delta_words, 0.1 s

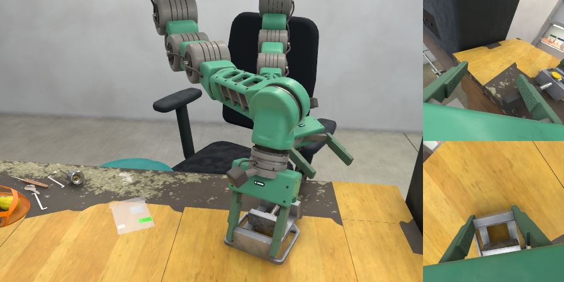R 71 472 537, -17 94 -30, -87 0 50, 72. L 264 450 768, 48 32 -82, -86 0 -50, 104. Base. Camera 496, 0 45 89, 100 0 0

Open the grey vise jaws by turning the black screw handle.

R down 6 away 3 tipaway 0 close 10 L left 13 down 8 away 9 tipaway 0
